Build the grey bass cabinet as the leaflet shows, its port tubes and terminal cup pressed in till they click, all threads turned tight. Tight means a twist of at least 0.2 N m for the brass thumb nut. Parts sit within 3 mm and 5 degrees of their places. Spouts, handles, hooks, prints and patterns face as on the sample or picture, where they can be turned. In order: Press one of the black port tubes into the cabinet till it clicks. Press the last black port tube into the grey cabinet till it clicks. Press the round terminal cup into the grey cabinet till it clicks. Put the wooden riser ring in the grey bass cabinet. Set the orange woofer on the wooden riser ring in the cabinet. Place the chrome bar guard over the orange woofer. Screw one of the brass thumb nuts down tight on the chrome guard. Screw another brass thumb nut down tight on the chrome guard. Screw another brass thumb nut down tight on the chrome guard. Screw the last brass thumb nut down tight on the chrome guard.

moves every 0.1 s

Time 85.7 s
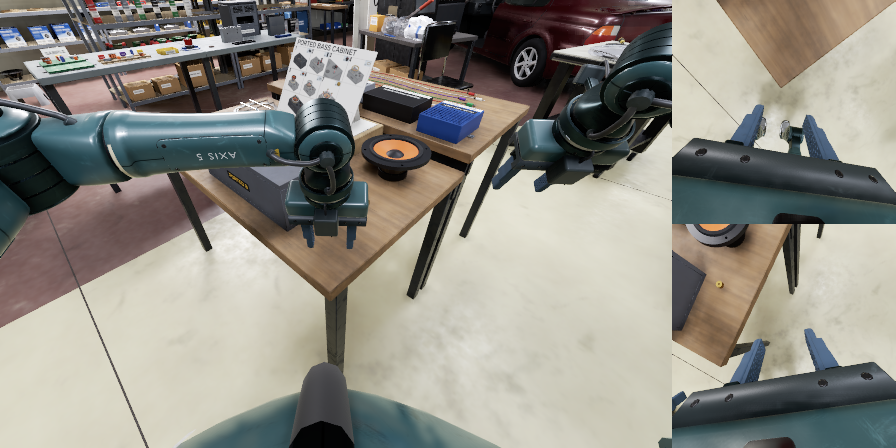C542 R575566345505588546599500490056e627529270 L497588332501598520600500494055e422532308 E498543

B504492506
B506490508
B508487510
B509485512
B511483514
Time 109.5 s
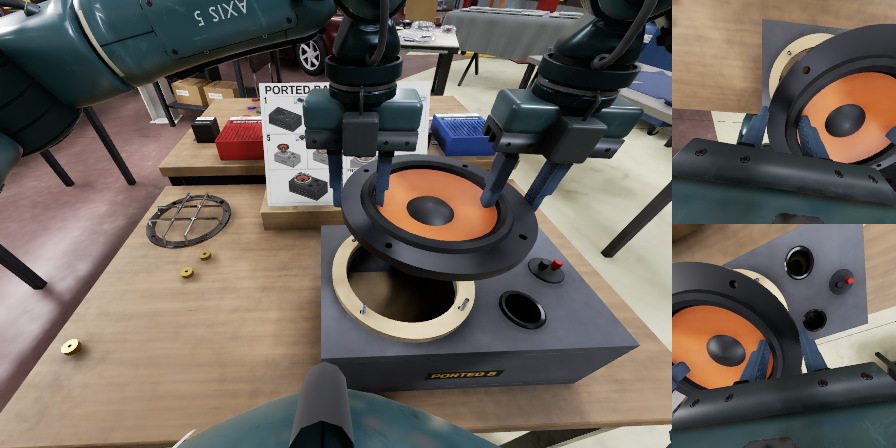C542 R554556318498600501599502489040e617519281 L507556320502600499599498490040e433516306 E498543

hold
hold
R501503497 L496501504
R500510497 L495508504502496502500
R500518498 L495517505
R500524500500495498500 L495523506501495501500
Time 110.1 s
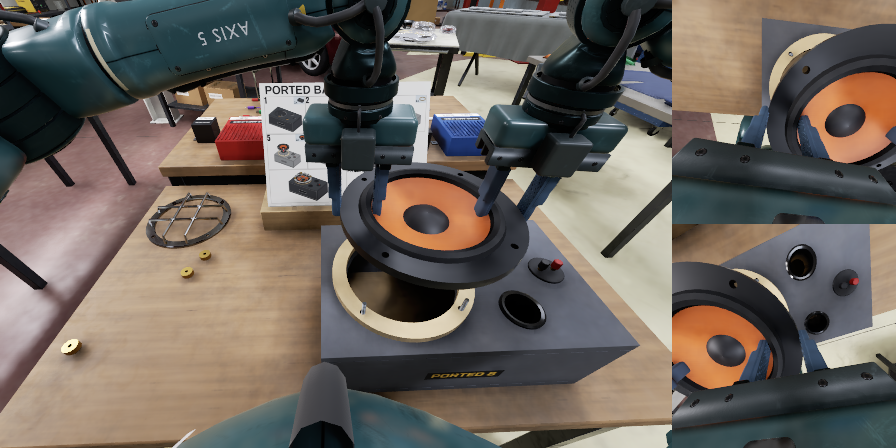C542 R553561319498600501599502490040e617521282 L506561320502600499599498490040e432518307 E498543

R499530500 L494529506
R498532500 L493531506502495502500
R498529500499495498500 L494528506
R499523500 L495522505502495502500
R500515498 L495514505
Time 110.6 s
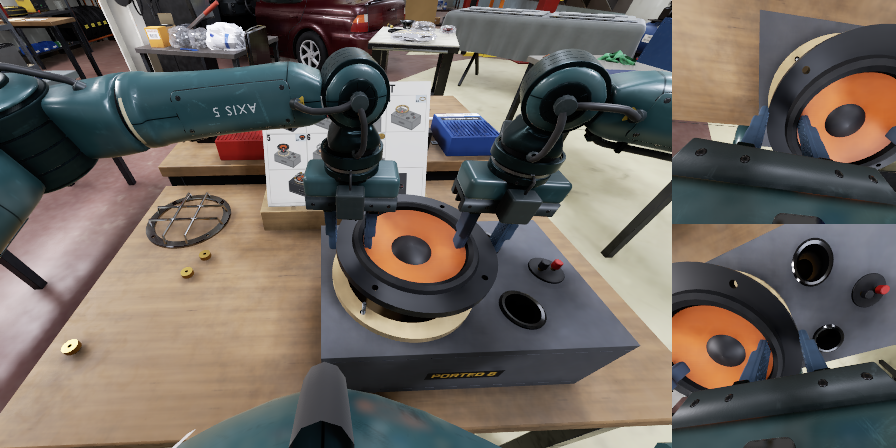C542 R552577320498600502600502492040e618528283 L505577321502600499600498492040e429527308 E498543

R500508497 L496507504
R500501497 L496500504
R501498496
L497496504
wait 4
R501497496 L496496504
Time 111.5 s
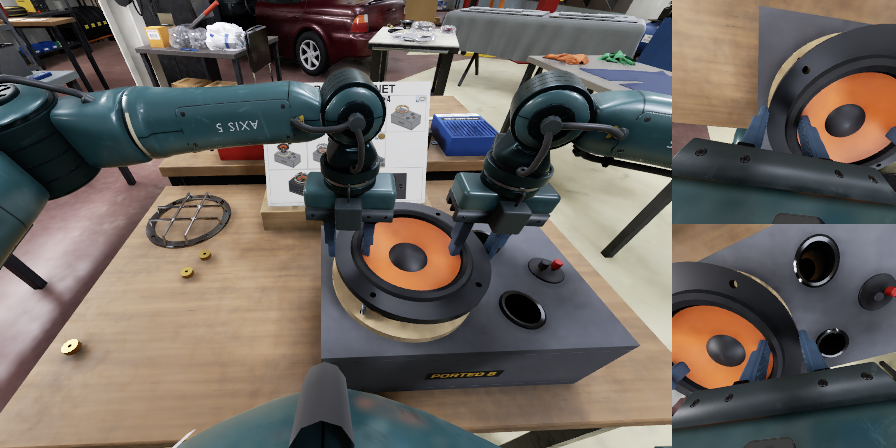C542 R552582321498600501600502493040e618529284 L504581321502600500600498492040e429528308 E498543

R501498495499498498500 L496497505501498502500
R500500494499499498500 L496499506501499502500
R500501494499499498500 L496500506501499502500
R500501494499499498500 L496500506501499502500
R500501494499499498500 L496499506501499502500
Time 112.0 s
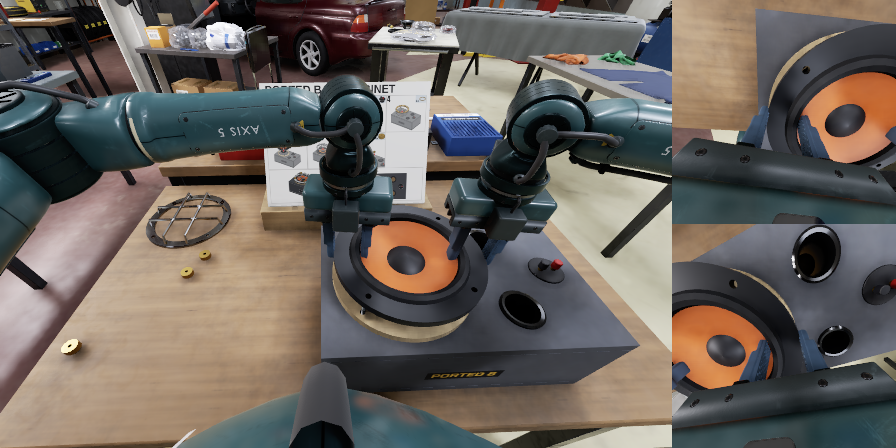C542 R551584319498600501599502488040e618530284 L504583322502600499599498488040e429530308 E498543

R500500494499499499500e499496500 L496498505
L496497505502498502500
R501497496
R501497496499497498500
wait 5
R501498496 L497496504
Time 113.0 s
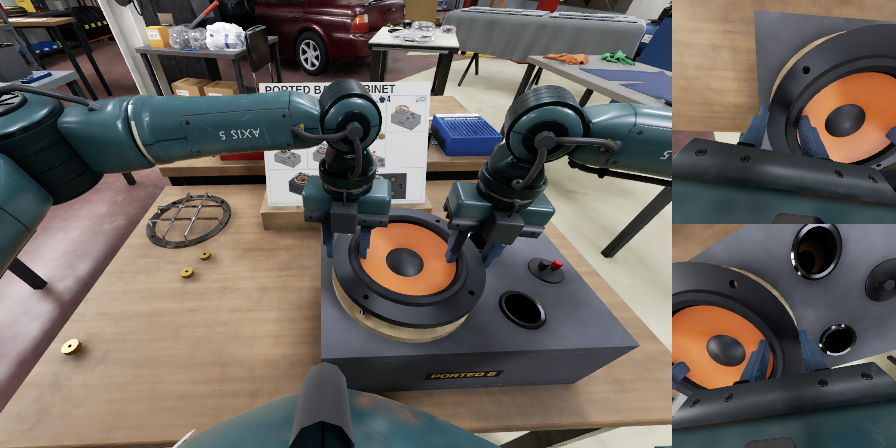C542 R551585319498600501599502486040e618529284 L504584322501600499599499486040e429530308 E498543

R501500495 L497498503
R502501495 L497500503
R502502496 L497501503
R501502496 L497501504
R501502496 L497500504
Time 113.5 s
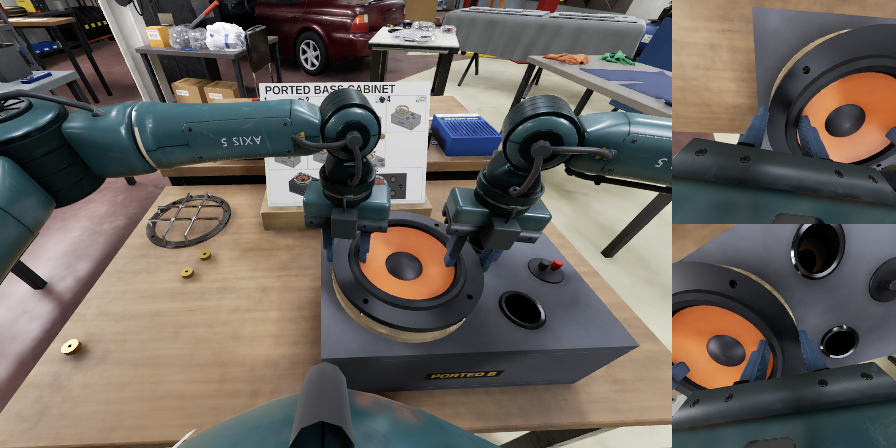C542 R551587319498600501599502486040e618530284 L504587322501600499599499486040e429531308 E498543

R501500496 L497499504
hold
hold
hold
R501498496 L497496504
R501500496 L497498504
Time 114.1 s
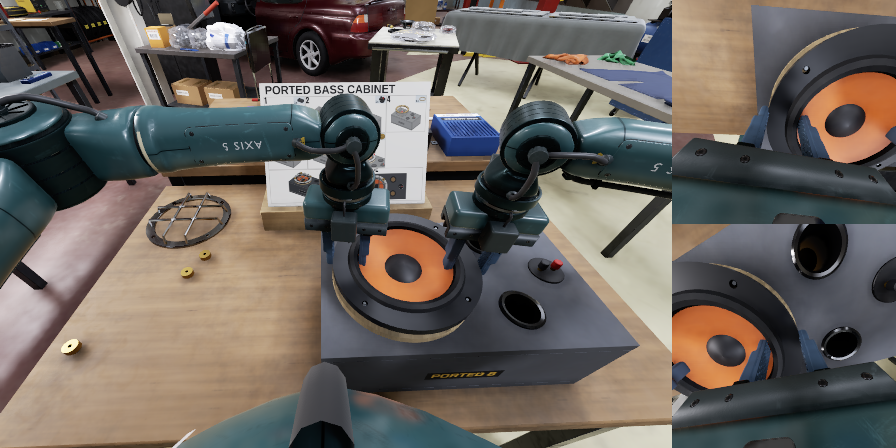C542 R551588319498600501599502486040e618531284 L504588322501600499599499486040e429532309 E498543

R502501496 L497500504
R502502496 L497501504
R501502496 L497501504501496502500
R501502496 L497500504
R501502497 L497500504
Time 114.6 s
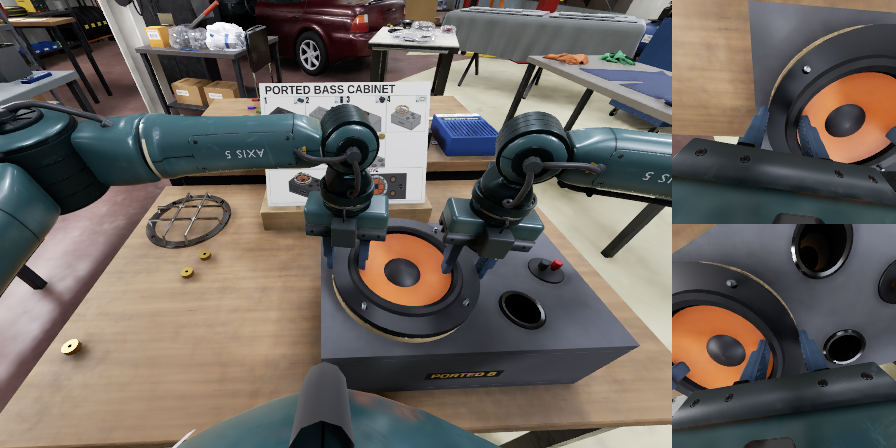C542 R551591319498600500599502486040e618532284 L504591322501600499599499486040e429533309 E498543

R501502497 L497501504
R502502496 L497501504
R501501496 L497500504
R501501496 L497500504
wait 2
R500500500500500500500 L500500500500500500500
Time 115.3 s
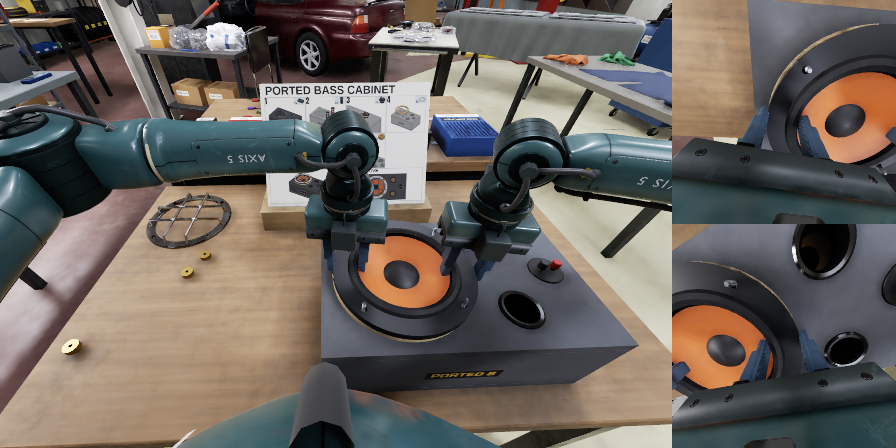C542 R551593319498600501599502487040e618533284 L504592322501600499599499486040e429534309 E498543

hold
hold
hold
R500500500500499500515 L500500500500499500515
hold
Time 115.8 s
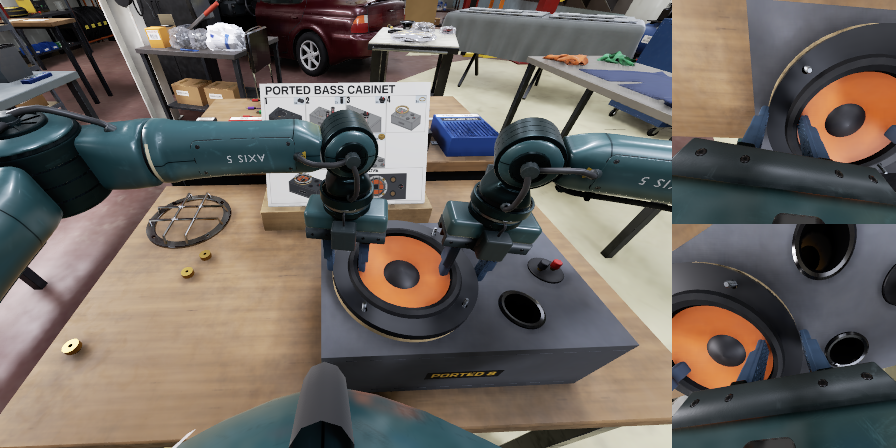C542 R551592319497600501599503487049e618533284 L504592322502600499599498486044e429534309 E498543

hold
hold
R500497499500499499500 L499497501501499501500
R501490497499498498500 L498489503501497502500
R502481498500498498535 L495481505501498501531
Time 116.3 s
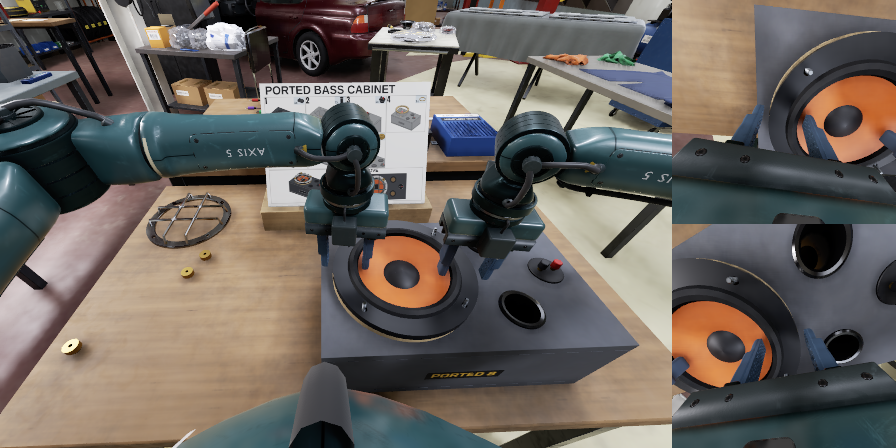C542 R551590318499600500599501489055e618532284 L503589323500600500599500489059e429533309 E498543

R504472503503499499500 L489476509503499500500
R508467511507500499500 L480479515505499500500
R515470521512500498500 L468493523507498500500
R519473529516500498500 L460505530508498499500
R520475531517500497500 L457511532509498499500
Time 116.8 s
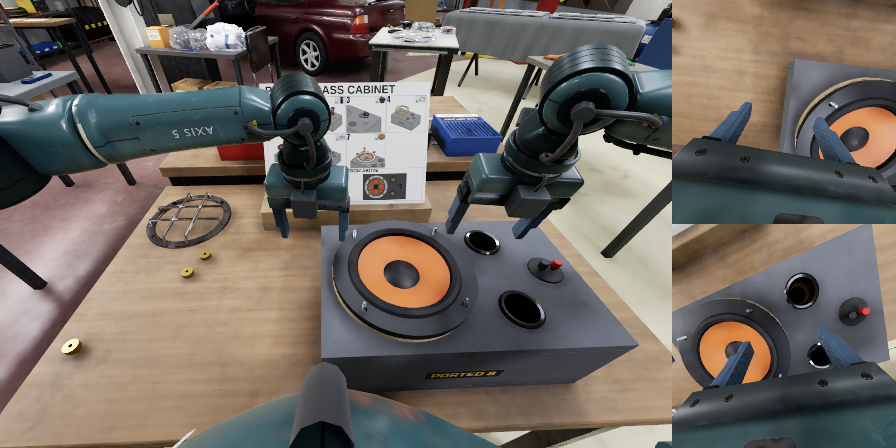C542 R558574328502598520599500489090e620528280 L488584335501599511600500491086e418530306 E498543

R521475532517500497500 L457511532509498499500
R521476532518500497500 L457511532509498499500
R521475531518500498500e507497487 L457512532510498500500
R520475530518500498500e506497488 L458514531510498500500
R520475531518500497500 L458514531510498500500
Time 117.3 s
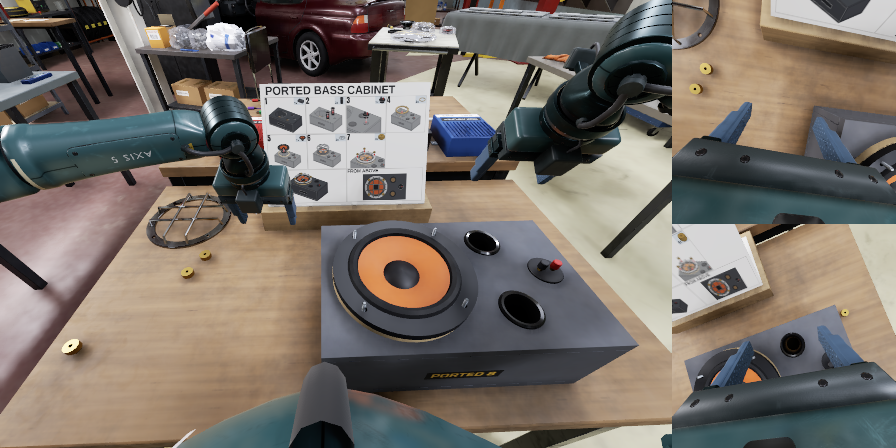C542 R569562344506587548599499489090e624527274 L467591350501596527600500495086e400534298 E498543

R520476531518500497500 L458514531509498500500
R520475530518500498500 L458514531509498500500
R520475529517500498500 L459513531510498500500
R519476527516500498500 L458514531510498500500e485506488
R515480523514500498500 L457514531510498500500
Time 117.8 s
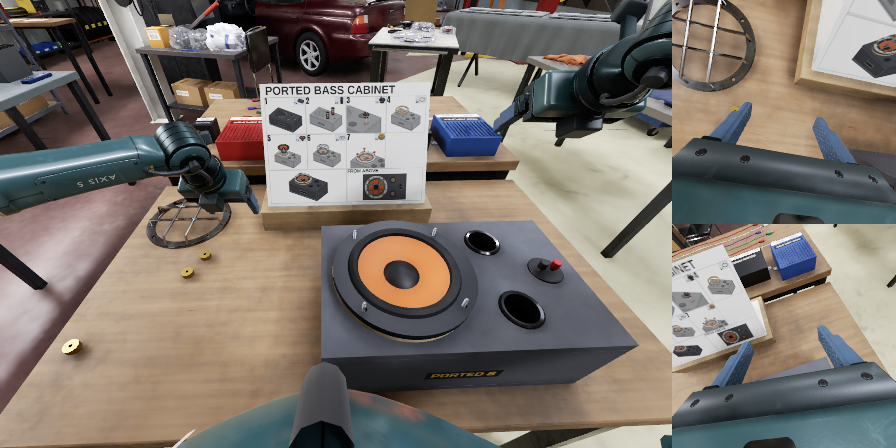C542 R580547362510565575599497489090e626528270 L441599369500589545600501498086e390539290 E498543

R512485517510500499500 L458513531510498500500
R507490511507500499500 L458514530509497500500
R504495506 L459513530509497499500
L457513531510498500500
R500499500501500500500 L458513531510498500500
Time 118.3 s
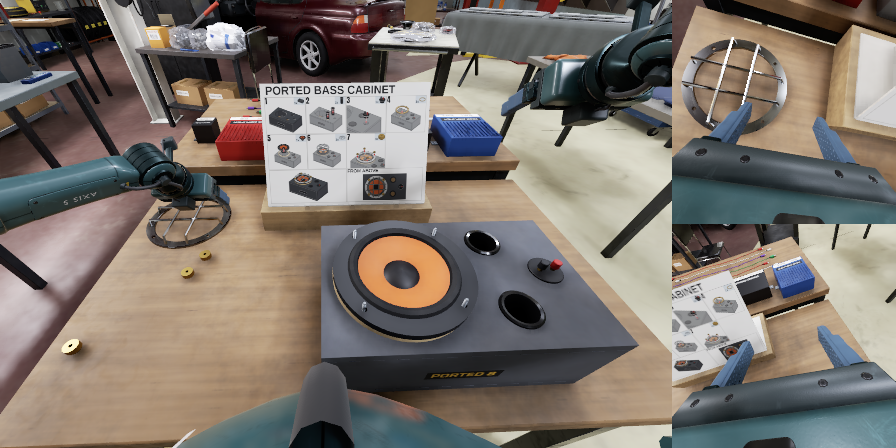C542 R584544366511558580599497489090e627529269 L420606384499581558600500502086e387545287 E498543

L458513531510498500500
L460513530510498500500
L459513530510498500500
L464515527509498499500
L475518519506499499500
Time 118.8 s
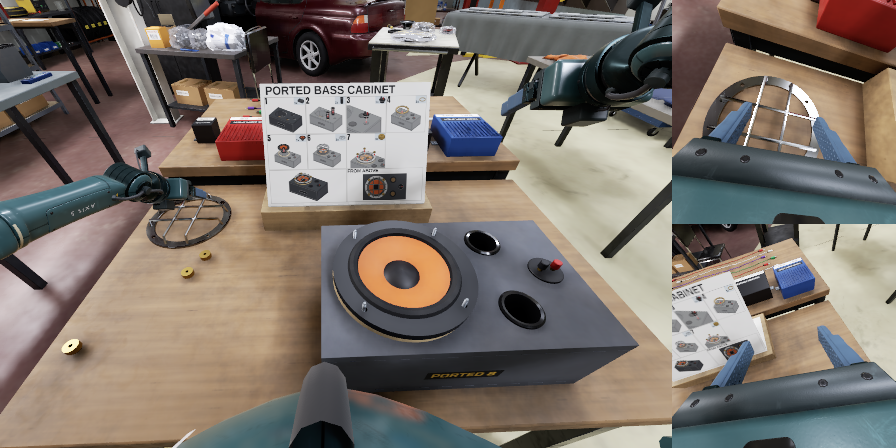C542 R583544366511558581599497489090e627529269 L396615401497569572600499505086e391553289 E498543

L485520512504499500500
L494515506
L499510502
R500500500 L501504501
hold
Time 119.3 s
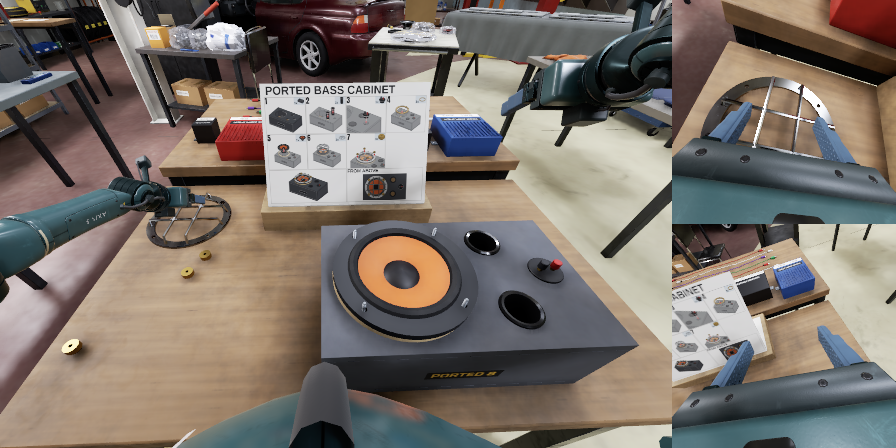C542 R583544366511558581599497489090e627529269 L394621403496567574600499506086e396559292 E498543

hold
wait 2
L499507498500502500494
L499514496499503500500
L499517496499502501500
L499515498
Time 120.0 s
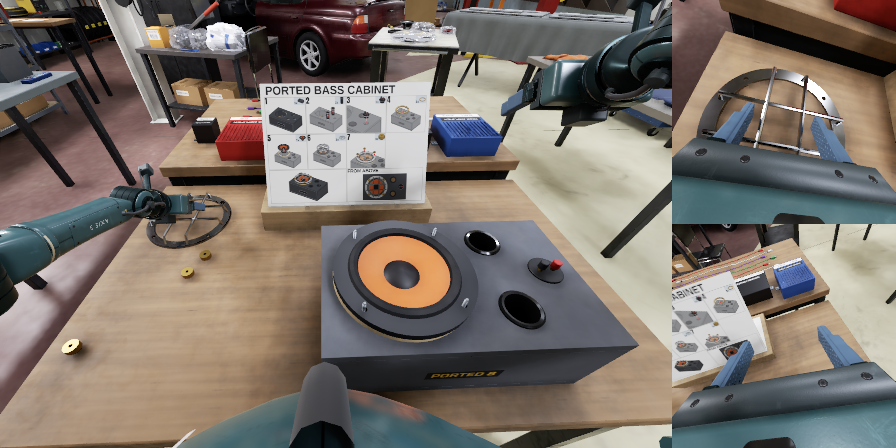C542 R583544366511558581599497489090e627529269 L393627402498568573600500503080e396561291 E498543

L500513499500501500500
L499509500
hold
L500501500
hold
L500500500500500500471
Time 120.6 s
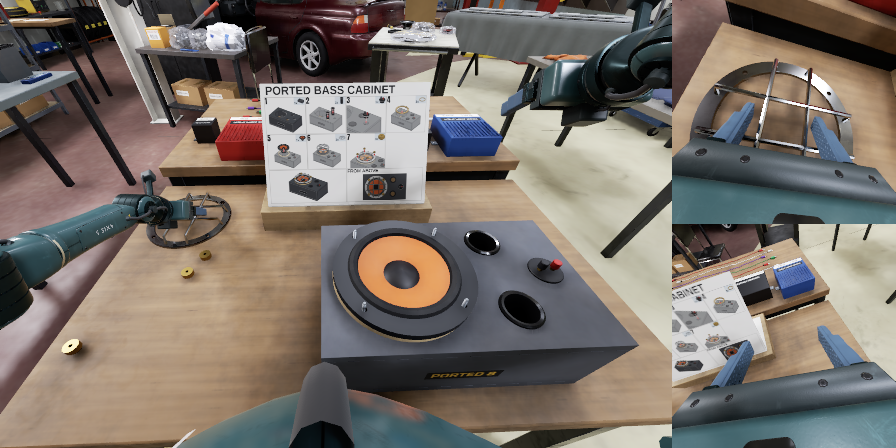C542 R583544366511558581599497489090e627529269 L393630402499568573600500502080e398564292 E498543

hold
hold
hold
hold
hold
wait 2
